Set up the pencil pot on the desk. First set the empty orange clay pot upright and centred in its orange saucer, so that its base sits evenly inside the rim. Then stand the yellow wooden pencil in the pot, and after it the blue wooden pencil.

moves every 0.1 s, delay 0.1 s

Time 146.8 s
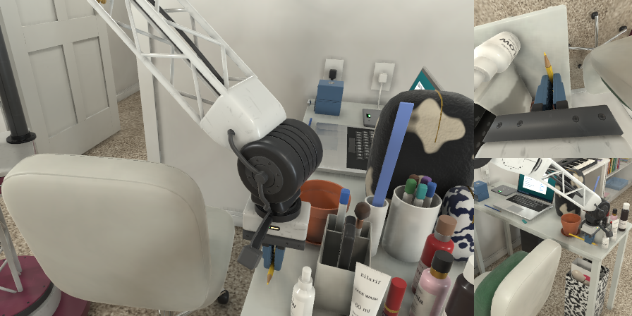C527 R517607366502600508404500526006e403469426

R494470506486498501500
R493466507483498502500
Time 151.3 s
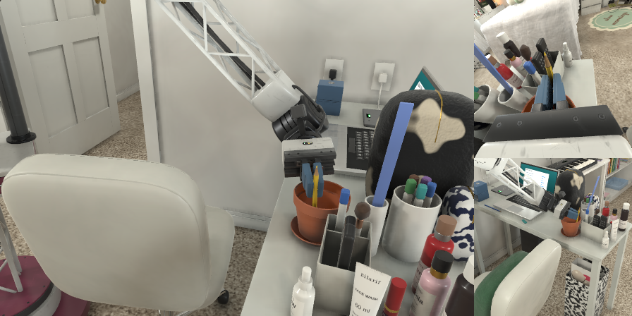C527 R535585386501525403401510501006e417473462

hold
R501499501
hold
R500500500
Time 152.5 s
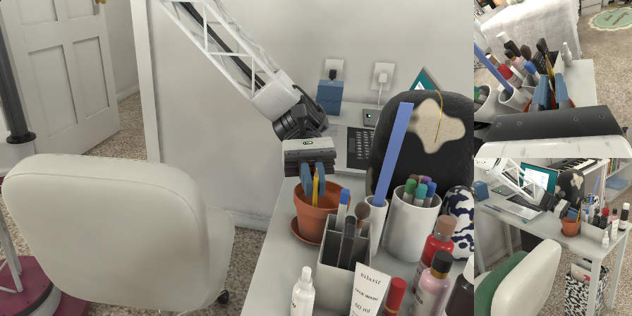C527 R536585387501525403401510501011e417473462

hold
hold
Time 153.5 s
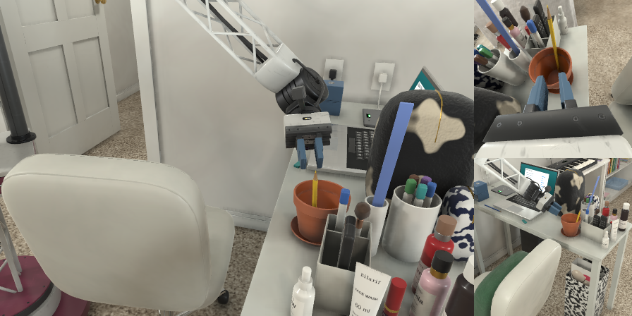C527 R539586415501549413401512506022e415467474

R509509548520501498500
R509508549520501498500
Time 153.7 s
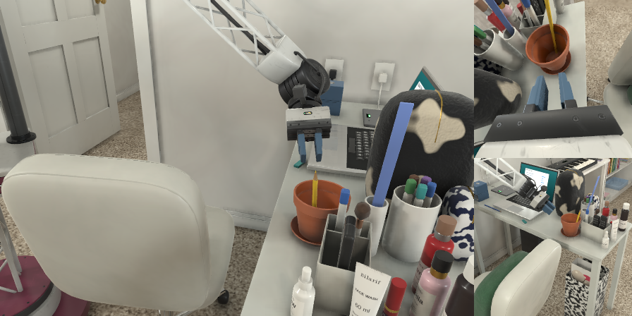C527 R541588426501561421401512508022e415466478

R509508549520501498500
R510509549520501498500
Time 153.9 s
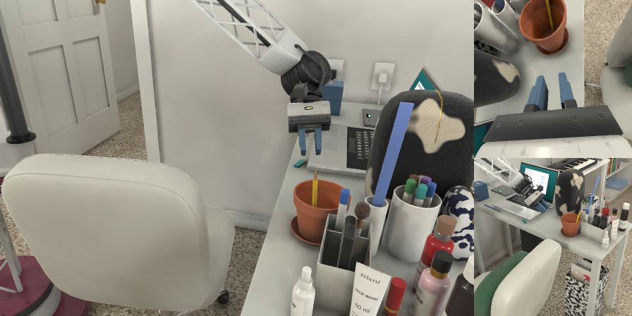C527 R543590434501569428401512510022e415465481

R510509549520501499500
R509509549519501499500
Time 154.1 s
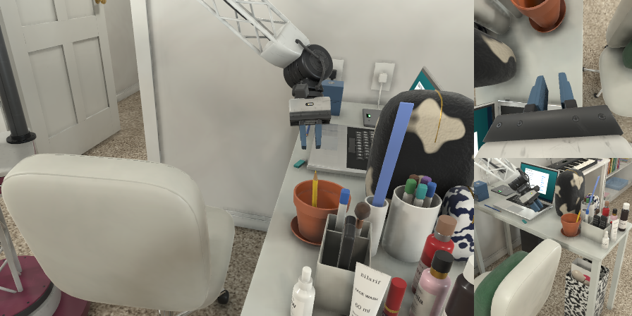C527 R545592447502581441402512513022e415464484

R509508550519501498500
R509508549520501498500
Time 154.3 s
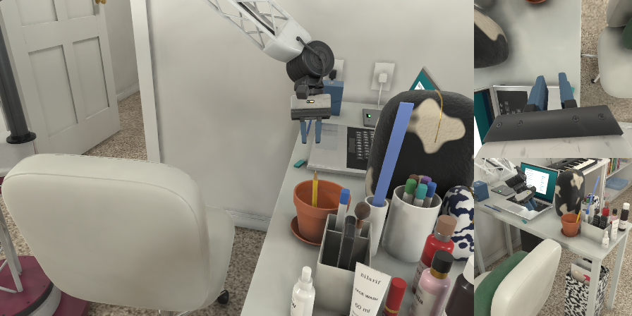C527 R547594458502588453402511516022e415464486

R510508549520501498500
R510508550520501498500
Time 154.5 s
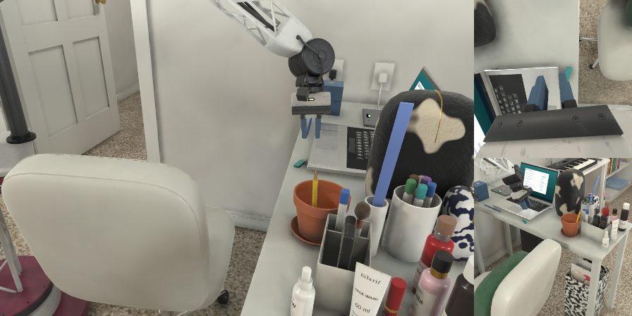C527 R549595468504594466402510518022e416464488

R510508550520501498500
R509507549520501498500
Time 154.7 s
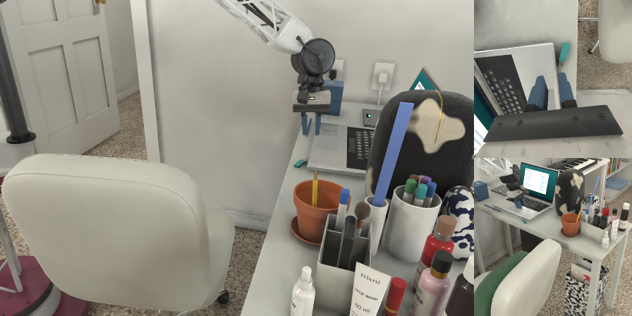C527 R551597480505598479402509520022e416465490

R509507549520501498500
R509507550520501498500
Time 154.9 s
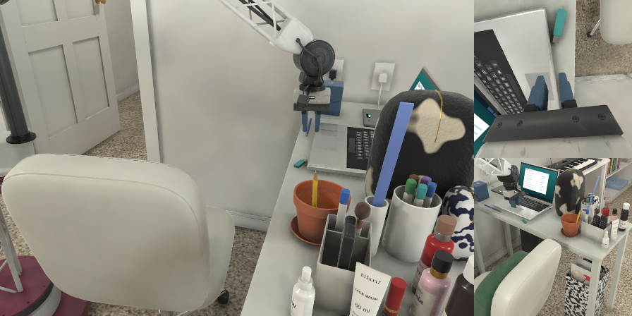C527 R553598490506600493403508522022e417466492

R509507550520501498500
R510507549520501498500
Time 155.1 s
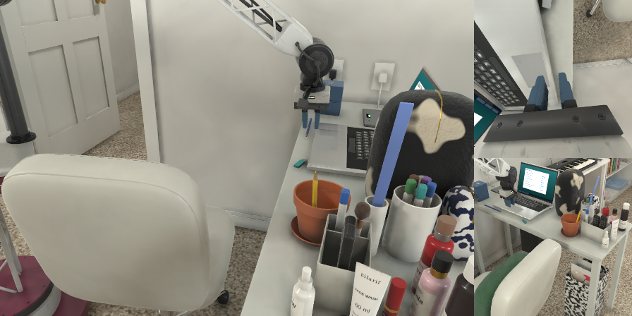C527 R555600501508599508403506524022e418467494

R510507548519501498500
R509508546518501498500
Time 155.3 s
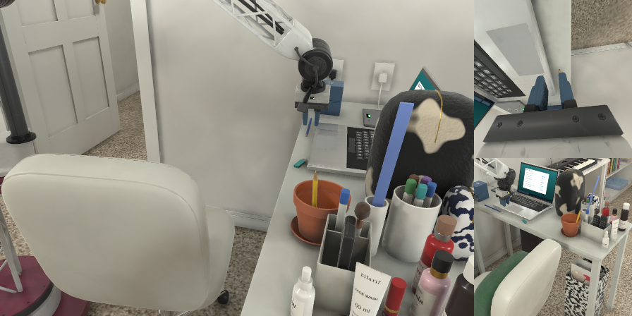C527 R558601512509597521403504525022e420469496

R507507538516501499500
R504507526512500499500
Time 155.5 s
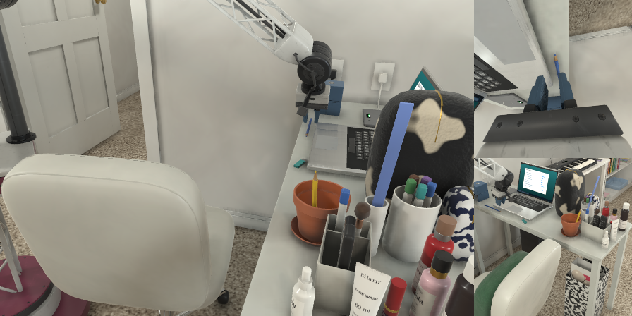C527 R560603521511594533404502527022e422471498

R502504513
R501502504502500500500
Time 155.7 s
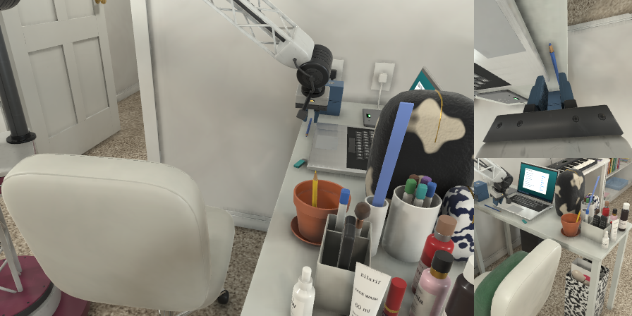C527 R560604526511591540404500526022e423474499

hold
hold
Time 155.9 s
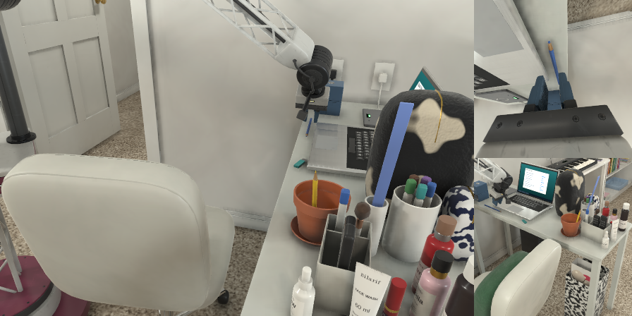C527 R560604527511591540404500527022e423474499

R498507500500500500494
R497514500
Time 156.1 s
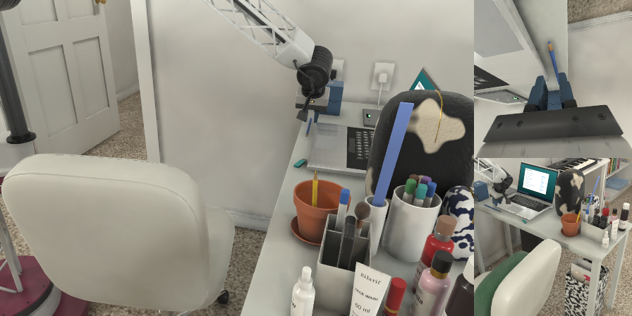C527 R560604527511591541404500526022e423474499

R497518501
R498517501
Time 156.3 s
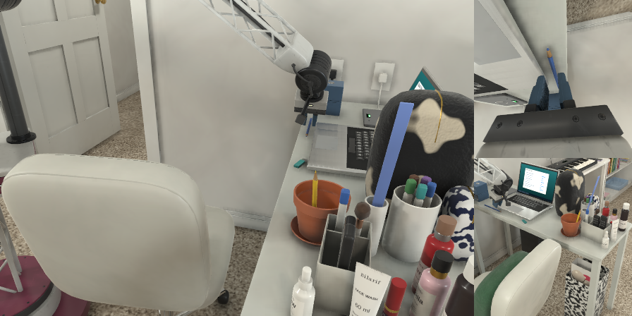C527 R560608527511591540404500526016e424475499

R499516500
R500514499
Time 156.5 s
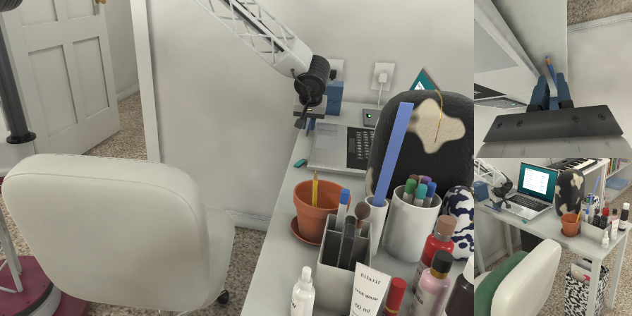C527 R559611527511591540404500526016e425477499

R500508500
hold
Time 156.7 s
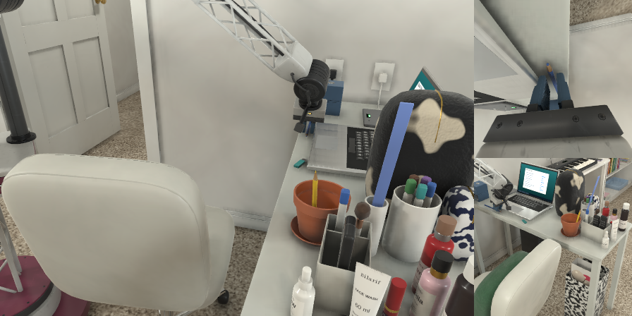C527 R559614527511591541404500526016e426478499

hold
R500500500500500500484
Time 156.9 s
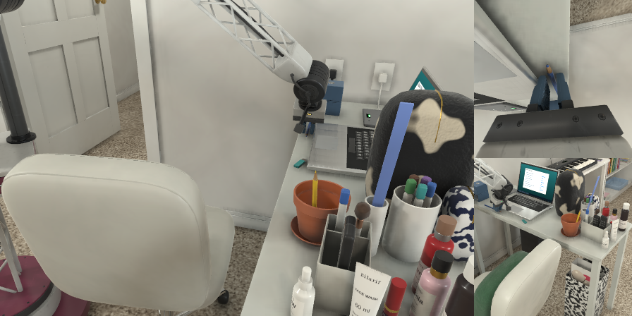C527 R559614527511591541404500527016e426479499

hold
hold
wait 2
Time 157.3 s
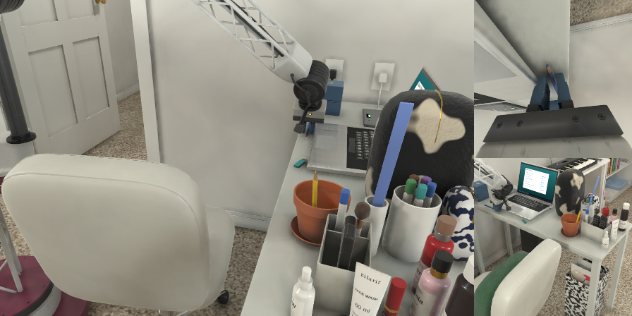C527 R559614527511591541404500526013e426479499

hold
hold
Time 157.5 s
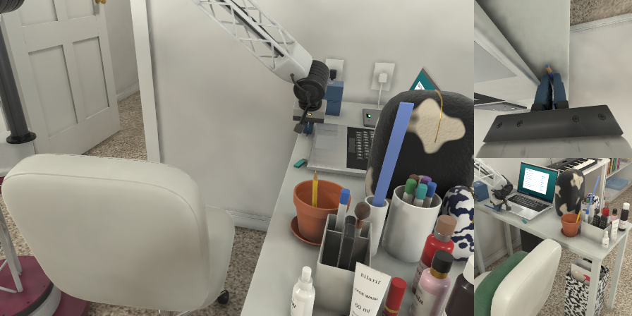C527 R559614527511591541404500526007e426479499

hold
R500491500
R500482499
R500478499
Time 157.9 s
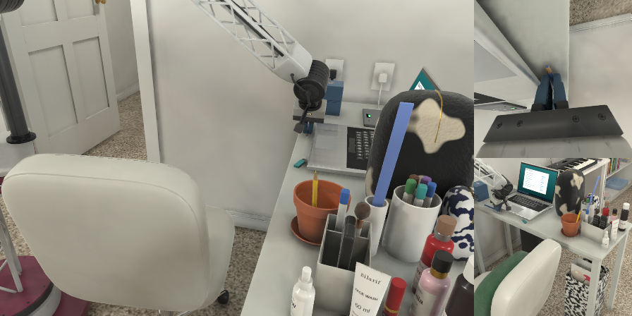C527 R559613527511591541404500527007e426478499

R499482500
R500488501
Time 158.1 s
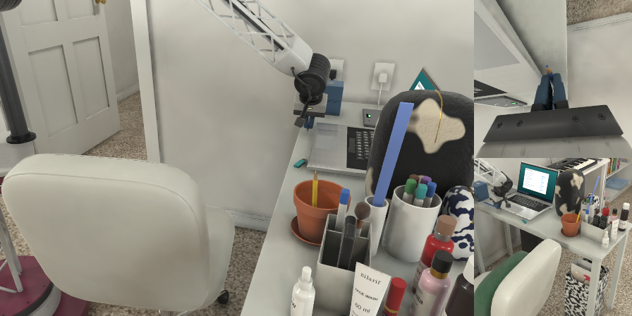C527 R559608527511591540404500526007e424476499

hold
R500500500
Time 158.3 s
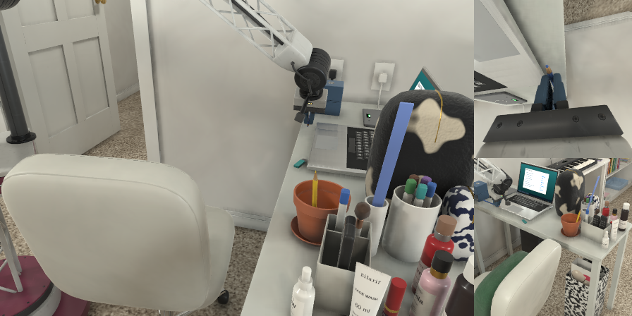C527 R559605527511591540404500527007e423474499

hold
R500499498
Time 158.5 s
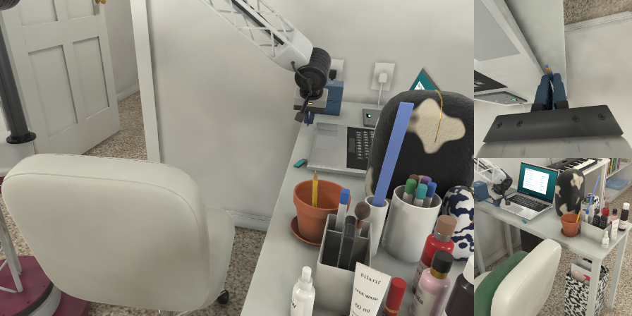C527 R559605527511591541404500526007e423474499

R497494487497501501500
R493488475493502502500
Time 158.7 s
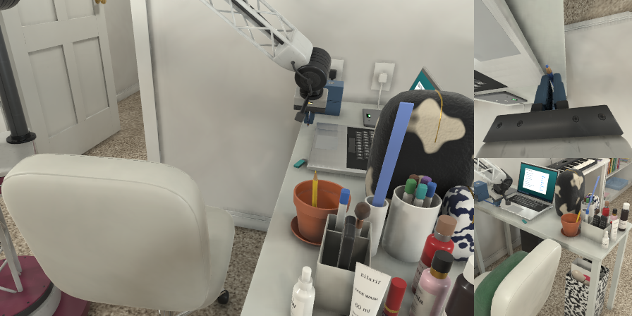C527 R559605526511591540404500527007e423474499

R491483464490502503500
R489481457488503504500
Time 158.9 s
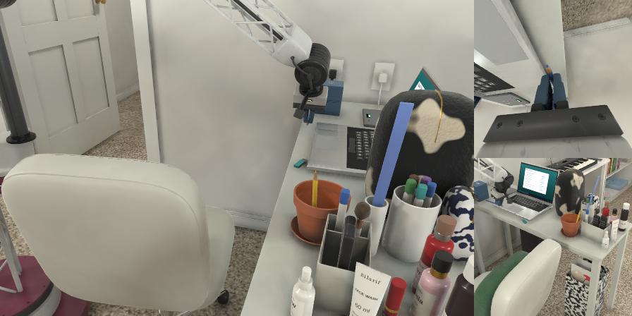C527 R557602519510593534404500528007e421471498

R487478452487503504500
R487477450486503504500
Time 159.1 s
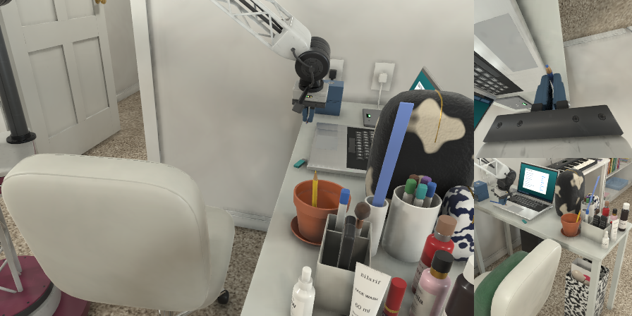C527 R555597510508596526405500531007e419468495

R487477450485503505500
R487476450485504505500
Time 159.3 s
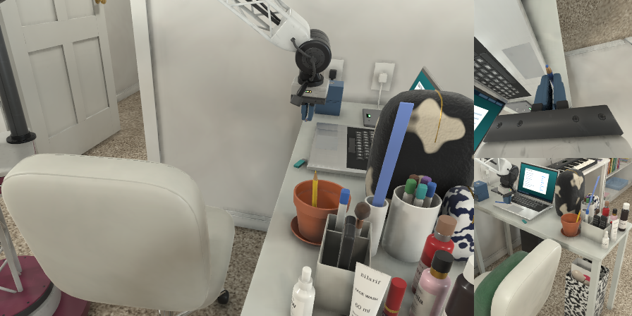C527 R552592499506599516405500533007e416464492

R487477449485504505500
R487476449485504505500
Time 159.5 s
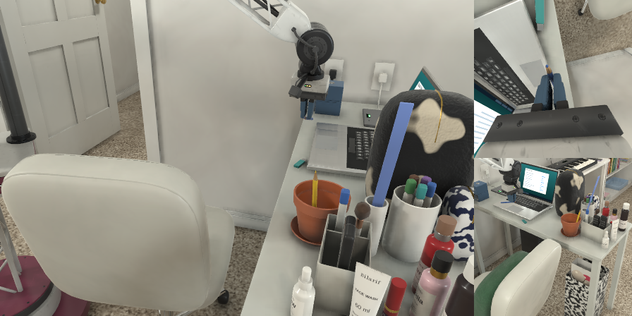C527 R549588488502600505407500536007e413460490

R488476449484503505500
R488477448484503505500
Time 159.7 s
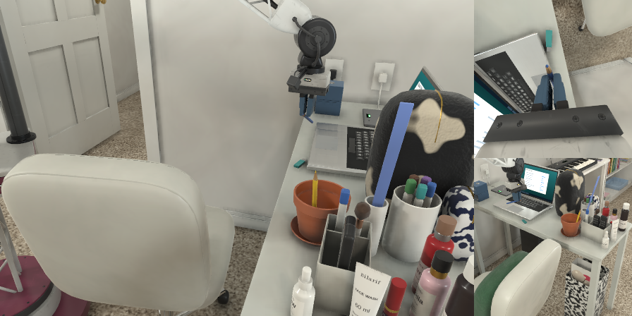C527 R546582477499600494407501538007e410457487

R488477449483504506500
R488477449483504506500
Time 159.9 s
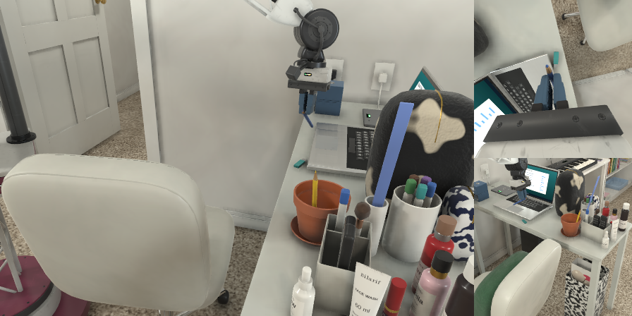C527 R544578466495598483408502540007e409455484

R488477448483504506500
R488477447482504505500
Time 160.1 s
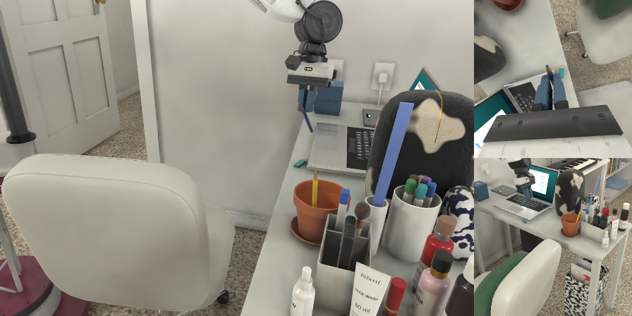C527 R541573455490595471409503542007e407454482

R489478447482504505500
R489479447482505506500
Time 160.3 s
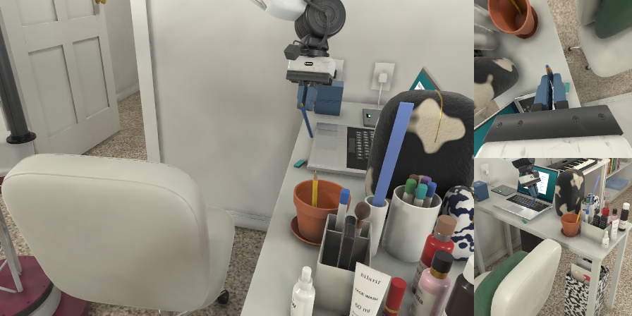C527 R538568444486590460411506544007e406453480

R489481448482505506500
R490482448482504506500
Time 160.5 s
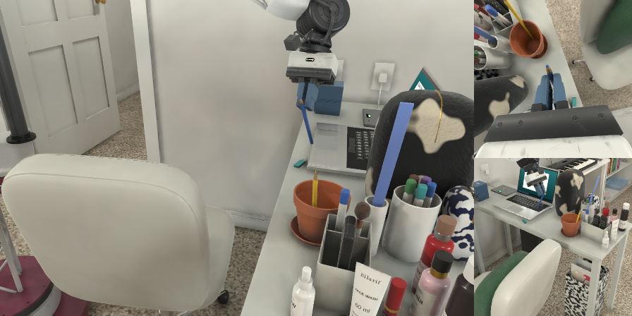C527 R536563433480584449412508547007e406453477

R490483448481504506500
R491485450481504506500
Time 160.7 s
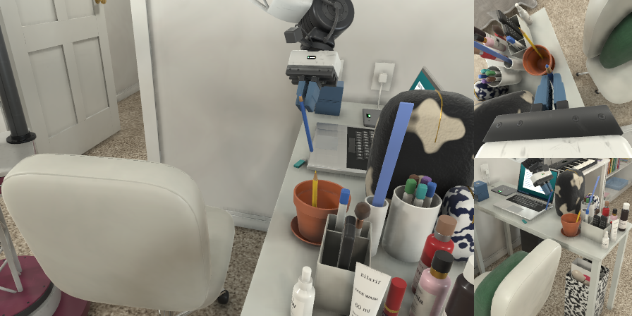C527 R534559421475576440413510548007e406454474

R492490452482504506500
R493497456483504506500e512511485
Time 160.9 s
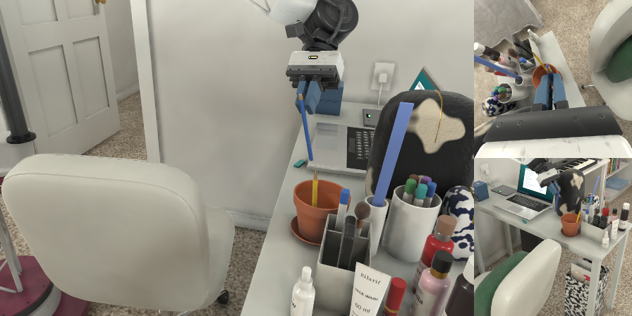C527 R532556411470566431414513549007e407455471

R495507468486503505500
R497513480490502503500
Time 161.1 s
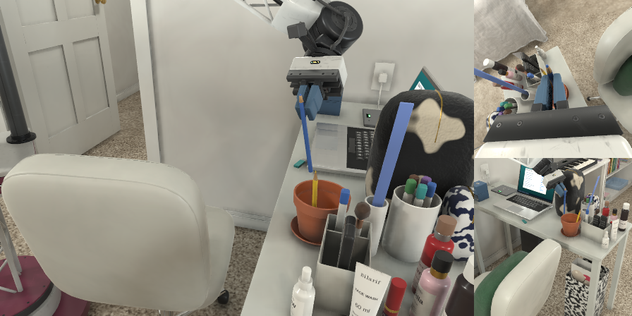C527 R530556402466557425415515550007e409457468

R499510491494501502500
R500504497
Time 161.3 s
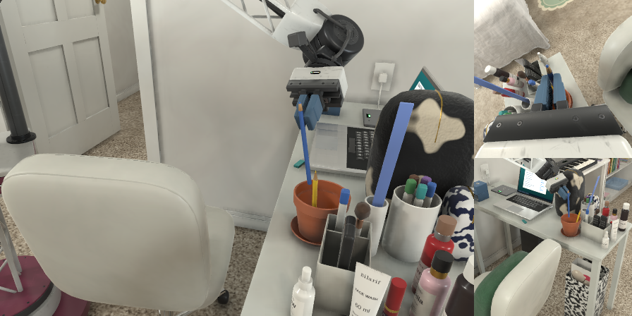C527 R530559399464551422415517550007e412460466

hold
hold
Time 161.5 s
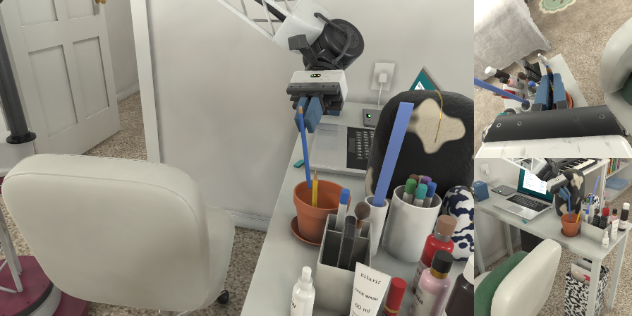C527 R530559398463550422415517550007e413461466

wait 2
R500510500
R500522500
R500535500
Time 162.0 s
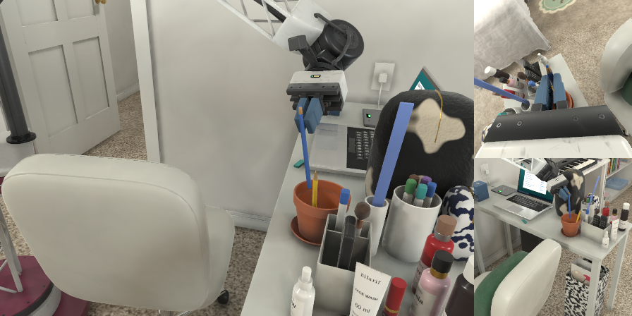C527 R530560398464550422415517550007e413462466

R500540501
R500538501
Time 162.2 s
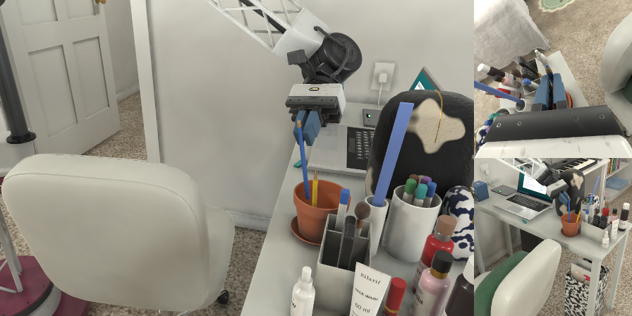C527 R530568398463550422415517550007e415465465

R500530500
R500522500
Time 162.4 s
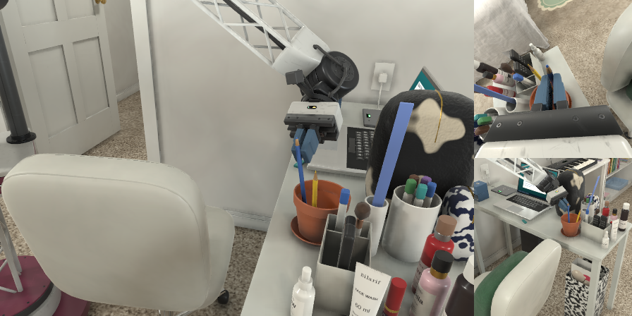C527 R530576399463550422415517550007e418469465

R500515500
R500508500
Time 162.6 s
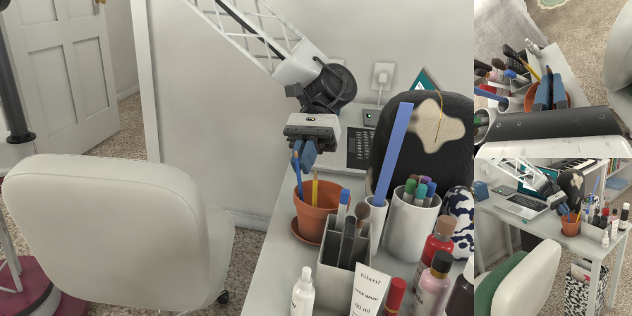C527 R530581399463550422415517550007e420471465

hold
hold
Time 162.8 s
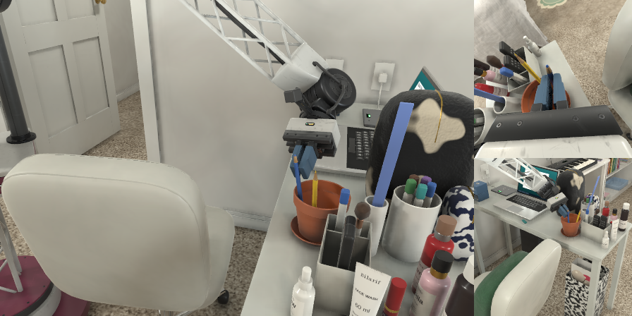C527 R530583399463550422415517550007e420472465

hold
R500500500500500500515
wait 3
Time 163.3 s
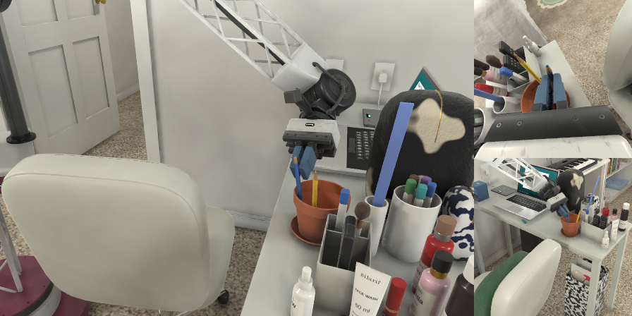C527 R530583399464550422415517550007e420472465

hold
hold
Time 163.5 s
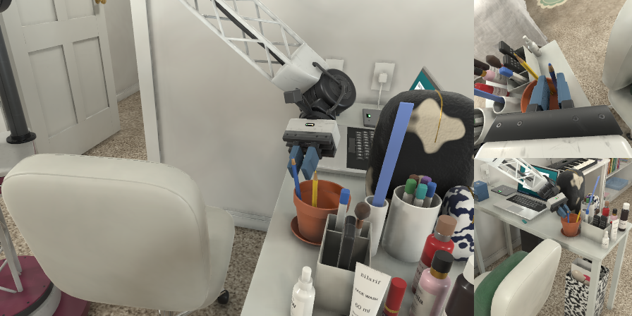C527 R530583399464550422415517550022e420472465

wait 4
R504494508
R508487516501500499528
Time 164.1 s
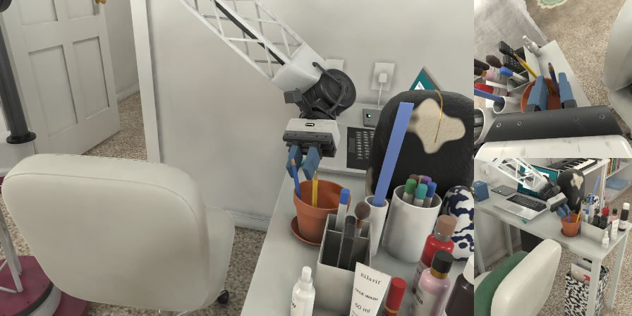C527 R530583399464550422415517550022e420472465

R509474519505500497500
R508464517510499496500
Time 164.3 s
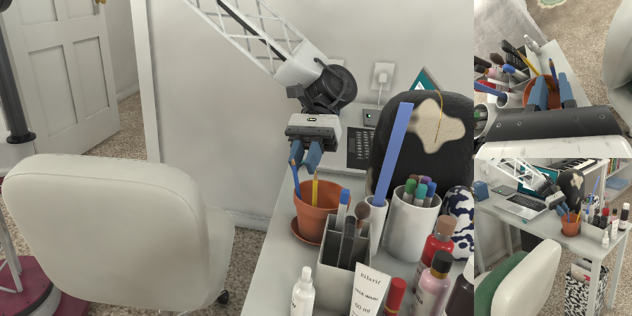C527 R531581402464551422415517550022e420471466

R508457515512499495500
R506460513513499495500
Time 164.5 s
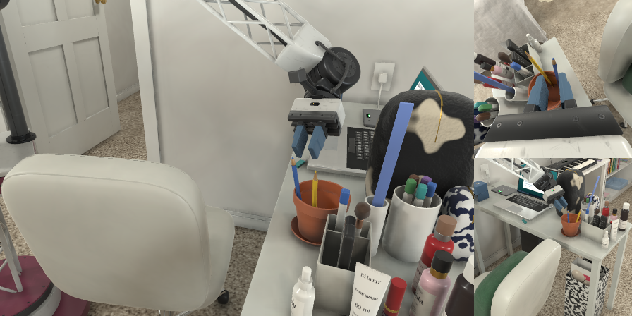C527 R533573406466557425415516551022e417467468

R504467509511499496500
R503477506508499497500
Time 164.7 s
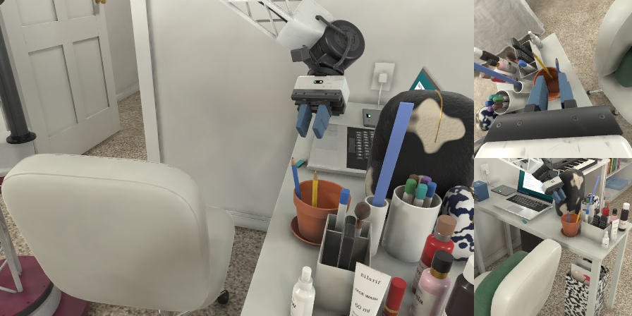C527 R534564409469565431416515552022e413461469

R501488503
hold
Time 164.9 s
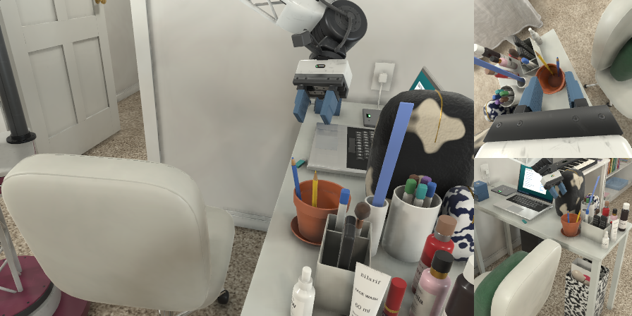C527 R535559410471570435416513552049e410458469

hold
hold
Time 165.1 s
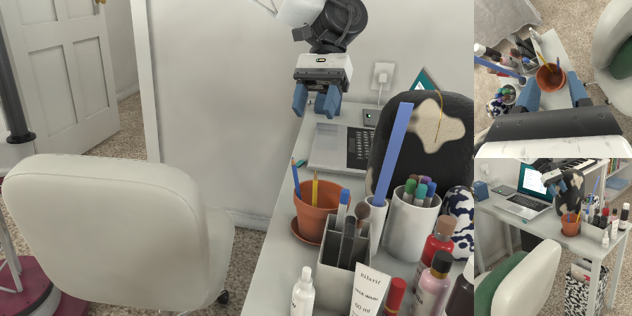C527 R535558410471571435416513552050e410458469

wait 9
R500500500501500500500
hold
